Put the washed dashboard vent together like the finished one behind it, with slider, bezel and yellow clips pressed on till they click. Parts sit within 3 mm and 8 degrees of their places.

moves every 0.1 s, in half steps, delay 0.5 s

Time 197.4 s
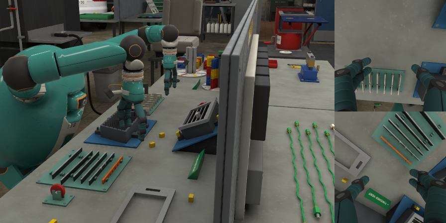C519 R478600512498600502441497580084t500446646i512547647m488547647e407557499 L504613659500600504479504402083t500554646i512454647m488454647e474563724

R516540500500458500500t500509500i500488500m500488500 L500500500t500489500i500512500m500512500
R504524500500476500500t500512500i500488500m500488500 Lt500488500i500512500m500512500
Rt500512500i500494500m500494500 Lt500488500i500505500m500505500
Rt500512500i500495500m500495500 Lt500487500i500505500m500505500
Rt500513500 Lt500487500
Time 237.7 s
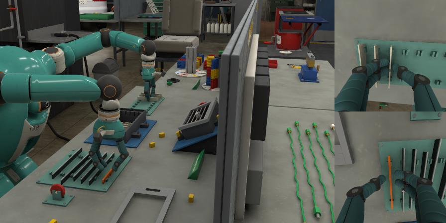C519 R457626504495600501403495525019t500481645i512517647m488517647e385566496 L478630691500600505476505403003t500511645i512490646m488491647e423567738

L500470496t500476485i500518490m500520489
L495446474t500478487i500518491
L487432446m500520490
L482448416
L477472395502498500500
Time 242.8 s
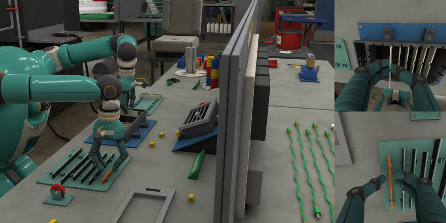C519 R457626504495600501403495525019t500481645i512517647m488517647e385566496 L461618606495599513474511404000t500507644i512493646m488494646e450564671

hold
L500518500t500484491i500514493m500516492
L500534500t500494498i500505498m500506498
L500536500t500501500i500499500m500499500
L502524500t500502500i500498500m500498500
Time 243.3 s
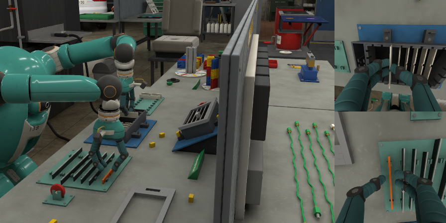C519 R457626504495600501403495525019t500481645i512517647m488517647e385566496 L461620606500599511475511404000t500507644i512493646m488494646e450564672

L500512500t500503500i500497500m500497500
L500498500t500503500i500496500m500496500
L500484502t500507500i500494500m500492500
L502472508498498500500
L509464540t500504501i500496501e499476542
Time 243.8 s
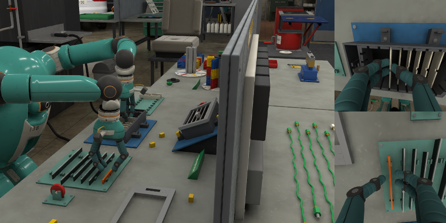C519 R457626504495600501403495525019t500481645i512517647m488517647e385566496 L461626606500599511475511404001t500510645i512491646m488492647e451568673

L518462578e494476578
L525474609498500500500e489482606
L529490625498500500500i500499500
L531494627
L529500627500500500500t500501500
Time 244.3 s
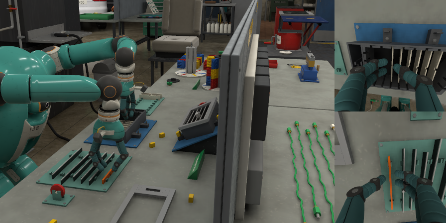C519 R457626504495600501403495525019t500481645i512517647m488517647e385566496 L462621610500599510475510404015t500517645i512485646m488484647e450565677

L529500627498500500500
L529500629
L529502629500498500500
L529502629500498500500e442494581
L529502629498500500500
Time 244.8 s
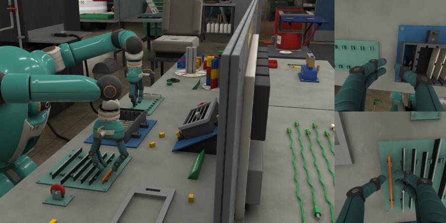C519 R457626504495600501403495525019t500481645i512517647m488517647e385566496 L469618643500600508475508403016t500517646i512484647m488483647e444563707

L527504625498500500500
L525518615
L524530597500500500500
L515532560
L505528524
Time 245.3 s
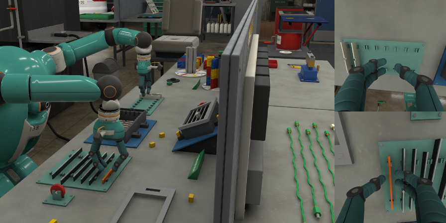C519 R457626504495600501403495525019t500481645i512517647m488517647e385566496 L476618678500600506476506403017t500518646i512484647m488483647e429564731

L500518504500500500500
hold
hold
hold
L502514500498498500500t500494500i500505500m500505500
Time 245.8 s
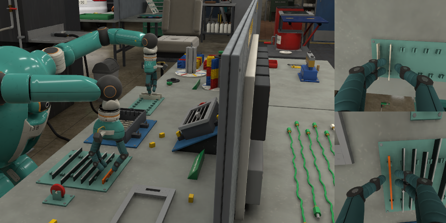C519 R457626504495600501403495525019t500481645i512517647m488517647e385566496 L480625699500600505476505403017t500518646i512484647m488483647e421566740

L502526500
L500522500t500494500i500505500m500505500
L500512500t500494500i500506500m500506500
Lt500494500i500505500m500506500
Lt500494500i500506500m500506500
Lt500498499i500501499m500501499
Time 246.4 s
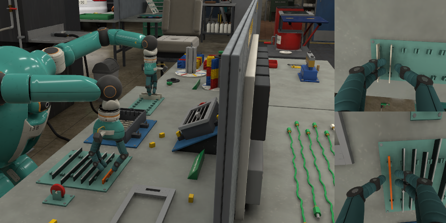C519 R457626504495600501403495525019t500481645i512517647m488517647e385566496 L480627699500600504477504403013t500515646i512486647m488485647e421567740

Lt500490494i500508496m500508496
Lt500481488i500515492m500515492
L500498500t500475484i500520489m500520489
L500486500t500476486i500519490
L498470496t500477486m500519490
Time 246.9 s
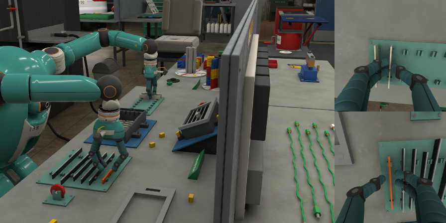C519 R457626504495600501403495525019t500481645i512517647m488517647e385566496 L480630699500600504477504403000t500509647i512492647m488491648e421567740

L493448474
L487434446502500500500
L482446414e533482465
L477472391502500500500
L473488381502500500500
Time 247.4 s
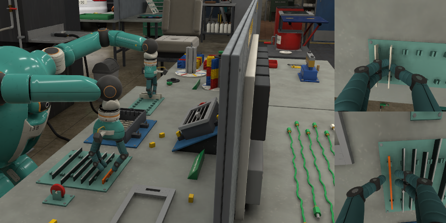C519 R457626504495600501403495525019t500481645i512517647m488517647e385566496 L480628699500600504477504403000t500506644i512493646m488493646e420566740

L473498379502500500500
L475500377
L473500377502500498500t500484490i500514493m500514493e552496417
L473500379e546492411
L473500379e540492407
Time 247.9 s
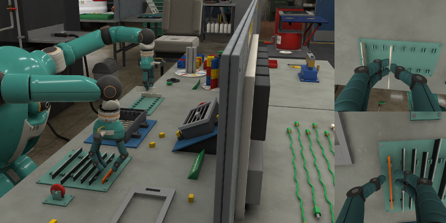C519 R457626504495600501403495525019t500481645i512517647m488517647e385566496 L475616675501600506477506403000t500504643i512494645m488494645e430563730

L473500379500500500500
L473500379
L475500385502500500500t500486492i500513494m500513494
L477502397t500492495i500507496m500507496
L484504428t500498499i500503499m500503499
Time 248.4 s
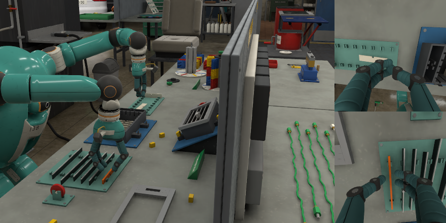C519 R457626504495600501403495525019t500481645i512517647m488517647e385566496 L469616645501600508477508403000t500500641i512497644m488497644e444562707

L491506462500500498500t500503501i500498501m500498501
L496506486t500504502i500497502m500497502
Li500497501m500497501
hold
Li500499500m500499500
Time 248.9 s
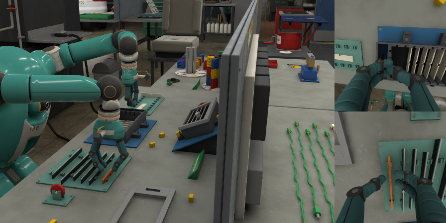C519 R457626504495600501403495525019t500481645i512517647m488517647e385566496 L463616614501600510477510403000t500501642i512497644m488497644e450562680

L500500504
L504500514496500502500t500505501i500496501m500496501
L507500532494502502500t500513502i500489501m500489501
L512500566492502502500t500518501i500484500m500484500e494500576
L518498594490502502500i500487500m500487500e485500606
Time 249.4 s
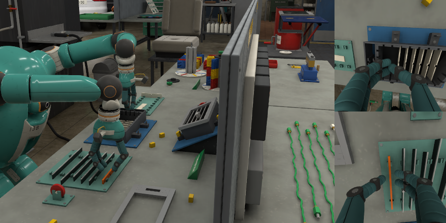C519 R457626504495600501403495525019t500481645i512517647m488517647e385566496 L462617611502600510477510403000t500505644i512493646m488493646e450563678

L523498615488502504500t500508500e475506621
L525500621488504504500e463508625
L523502623490504504500e453506617
L523502623490502504500
L523502623490502504500
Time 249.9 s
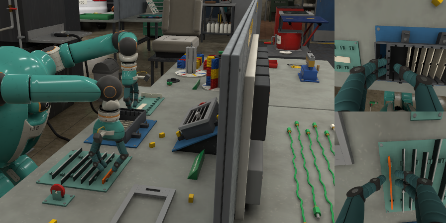C519 R457626504495600501403495525019t500481645i512517647m488517647e385566496 L465617625501600503476504403024t500521645i512480646m488480646e448563694

L523504623490502504500
L521514615490502504500
L520526599490504504500
L512530562492504502500
L505528526494502502500
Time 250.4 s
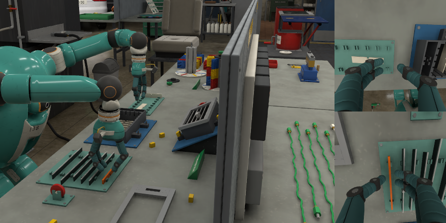C519 R457626504495600501403495525019t500481645i512517647m488517647e385566496 L470617658498600492473492404030t500524646i512477647m488477647e434565726

L502516506496500502500
hold
hold
hold
hold
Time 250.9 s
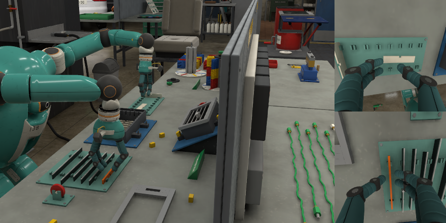C519 R457626504495600501403495525019t500481645i512517647m488517647e385566496 L474623679495599484471483406030t500524646i512477647m488477647e422567739

L498518498
L496534498502500500500
L496534498e502500498
L498524498
L500514498
L500508498
L496504492
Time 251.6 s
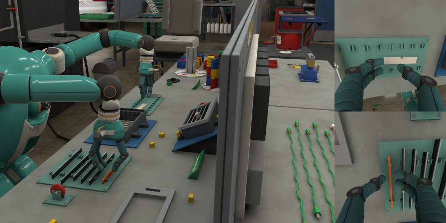C519 R457626504495600501403495525019t500481645i512517647m488517647e385566496 L473627679495598484472483406030t500524646i512477647m488477647e423568739

L494502484
L493500474
L491498468
L489500464
L487500462
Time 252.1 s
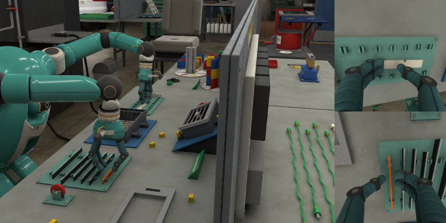C519 R457626504495600501403495525019t500481645i512517647m488517647e385566496 L473631678495599484472483406030t500524646i512477647m488477647e423568739

L487500464
L489500466
L493500474
L494500482
L498496490
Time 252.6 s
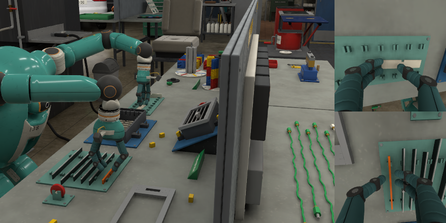C519 R457626504495600501403495525019t500481645i512517647m488517647e385566496 L470631670495599484472483406030t500524646i512477647m488477647e427569736

L500490498
L500474500
L498460496
L494450486
L493446476
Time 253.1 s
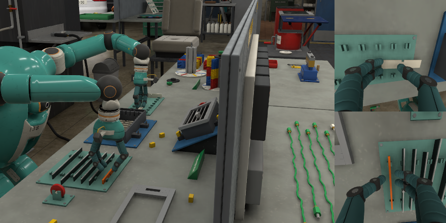C519 R457626504495600501403495525019t500481645i512517647m488517647e385566496 L468631663495599484472483406030t500524646i512477647m488477647e430570733

L491460474
L493478476
L496492488
hold
hold
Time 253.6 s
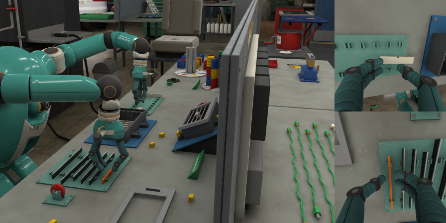C519 R457626504495600501403495525019t500481645i512517647m488517647e385566496 L468621661495599484472483406030t500524646i512477647m488477647e430567731

hold
Lt500508502i500493502m500493502
Lt500524505i500476504m500476504
Lt500538503i500460502m500460502
Lt500541498i500459498m500459498
Lt500529496i500470496m500470496
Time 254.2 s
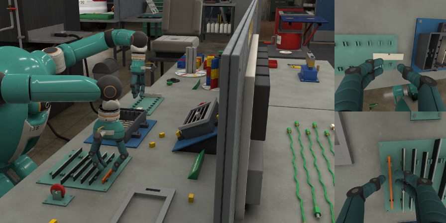C519 R457626504495600501403495525019t500481645i512517647m488517647e385566496 L466617657495599484472483406030t500524646i512477647m488477647e432566729

Lt500516495
Lt500507498
Lt500502499i500498499m500498499
Lt500496500i500504500m500504500
L500494500t500488500i500512500m500512500
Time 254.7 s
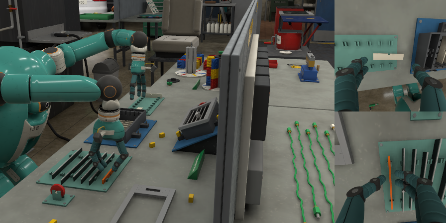C519 R457626504495600501403495525019t500481645i512517647m488517647e385566496 L466617657495599484472483406119t500569648i512432649m488432649e432566729

L500488498t500489500
L498488496500492500500t500490499i500510499m500510499
L496490494502484500500t500493499i500510499m500510499e500490496
L496494490504478500500t500494499i500510499m500510499e500486496
L494498486504472500500t500495500i500511500m500511500
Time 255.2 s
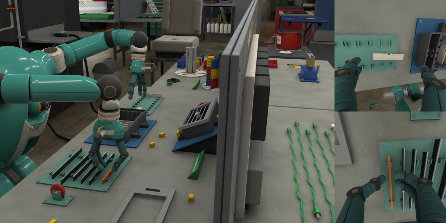C519 R457626504495600501403495525019t500481645i512517647m488517647e385566496 L466616657495599484472483406121t500570646i512432647m488432647e432566729

L494500486502468498500t500494500i500512498m500512498
L496502486502468498500t500492500i500513494m500513494
L494500486504470500500t500492500i500513489m500513489
L494500486504470500500t500491499i500513486m500513486
L494502484502470500500t500491496i500511490m500511490
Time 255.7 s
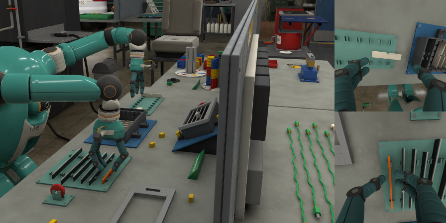C519 R457626504496600501403495525019t500481645i512517647m488517647e385566496 L466614655497599485488485402091t500557645i512448646m488448646e432564728

L494502486502470500500t500491492i500510495m500510495
L496506488504468500500t500491488i500502498m500502498
L496510488504468502500t500489488i500504499m500504499
L496512490504470502500t500490492
L498512492502470500500t500492496i500502500m500502500
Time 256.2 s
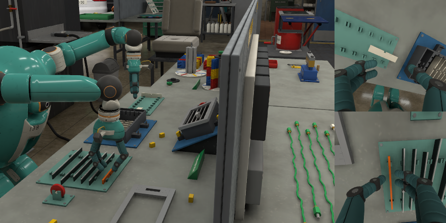C519 R457626504495600501403495525019t500481645i512517647m488517647e385566496 L464615651502599488517488402058t500545644i512470632m488470632e434563725

L498512492502470500500t500499502
L498514494502470502500t500500502i500506498m500506498
L498514496504470502500t500500499i500501500m500501500
L498514496504468502500t500496498i500499500m500499500e504496492
L498514496502468502500e504496490
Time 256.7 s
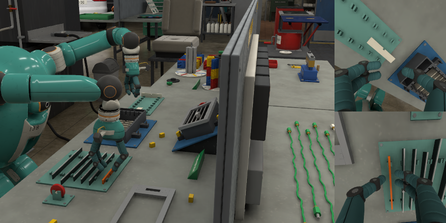C519 R457626504495600501403495525019t500481645i512517647m488517647e385566496 L464617648504600492545491411037t500529630i512475630m488475630e436563722

L500514496502470502500e504500494
L500516498502470502500
L500516500502470502500
L500516500502470504500
L500514498502470504500
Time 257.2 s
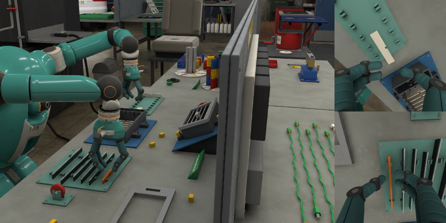C519 R457626504495600501403495525019t500481645i512517647m488517647e385566496 L463621647504600496569494428033t500526630i512476630m488476630e438563719

L500514498502470502500
L500514498502470502500
L500514500500474502500
L500516500500480502500
L500516500
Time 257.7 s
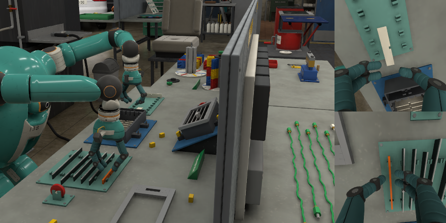C519 R457626504495600501403495525019t500481645i512517647m488517647e385566496 L463625646502600498587498450033t500526630i512475630m488475630e440564717

L500514500500496500500
L500508500
hold
L500500500
hold
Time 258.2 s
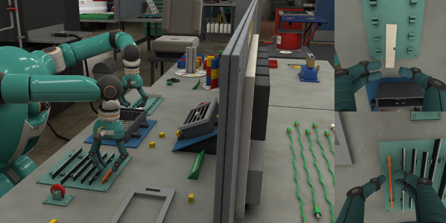C519 R457626504495600501403495525019t500481645i512517647m488517647e385566496 L463629646500600499595500469033t500526630i512475630m488475630e441566716

L500502500
L500514500500502502500
L500526502
L502526502500500502500
L502520500
L500514500
L500508500
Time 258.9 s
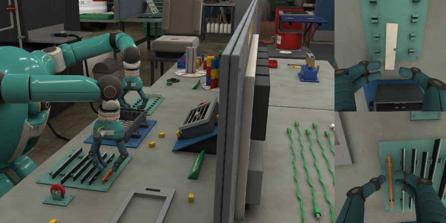C519 R457626504495600501403495525019t500481645i512517647m488517647e385566496 L463632646500600499595500470033t500526630i512475630m488475630e441567716

L500504500
hold
Li500500501
hold
Lt500497500i500503501m500504501
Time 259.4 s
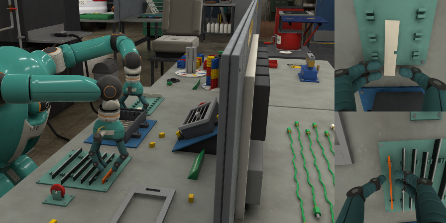C519 R457626504495600501403495525019t500481645i512517647m488517647e385566496 L463636646499600499595501470033t500526630i512475630m488475630e441569716

Lt500495500i500504501
Li500505500m500505500
Lt500497500i500505500m500505500
Lt500498500i500505500m500505500
Lt500498500i500504501m500505500
Lt500497500i500504501m500505500
Lt500496500i500504501m500505500
Lt500501500i500500501m500505500
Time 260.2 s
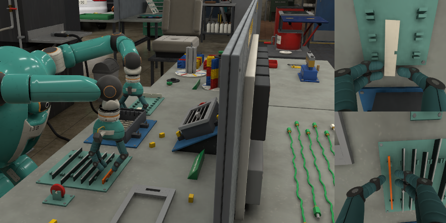C519 R457626504495600501403495525019t500481645i512517647m488517647e385566496 L463637646499600499595501470024t500521630i512480630m488480631e441569716

Lt500499499i500501500m500501499
Lt500497497i500502498m500502497
Lm500502498
Lt500496498i500503499m500504498
Li500504499
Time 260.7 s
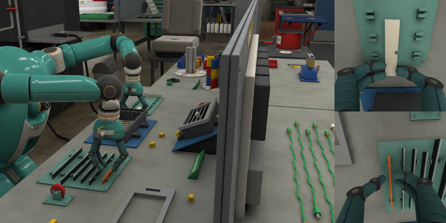C519 R457626504495600501403495525019t500481645i512517647m488517647e385566496 L463636646499600499595501470017t500519630i512484631m488486632e441569716

hold
hold
hold
hold
hold
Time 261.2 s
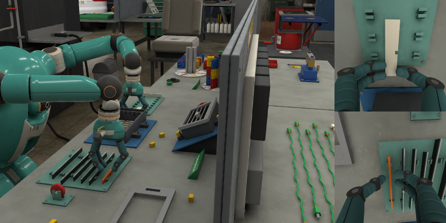C519 R457626504495600501403495525019t500481645i512517647m488517647e385566496 L463637646499600499595501470017t500519629i512485630m488486631e441569716

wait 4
L500496500
L500492500
L500486500
L500482500e496482500
L500478500e496482500
L500476500
L500470500
L500464500
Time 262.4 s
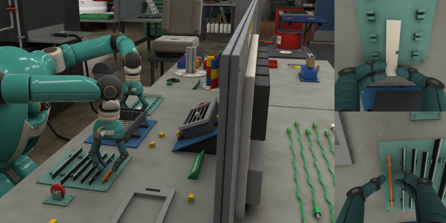C519 R457626504495600501403495525019t500481645i512517647m488517647e385566496 L463634646499600499595501470017t500519630i512485630m488486631e441568716

L500476500
hold
hold
hold
R500486500t500499500i500501500m500501500 L500488500500510496500
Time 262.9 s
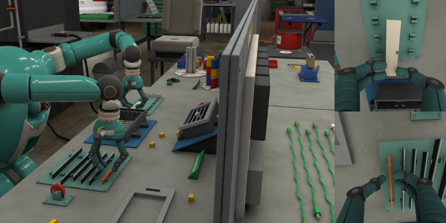C519 R457626504495600501403495525019t500481645i512517647m488517647e385566496 L463627647499600499595501470017t500519630i512485630m488486631e440564717

R500468500 L498478500498522492500
R500440502500494496500 L498472500494532488500
R498416504498488492500 L498474502492536488500
R498406508496484488500 L498474502490540488500
R498406514496480486500 L498474500490540486500
R497410524498476484500e480466502 L498474500490540488500
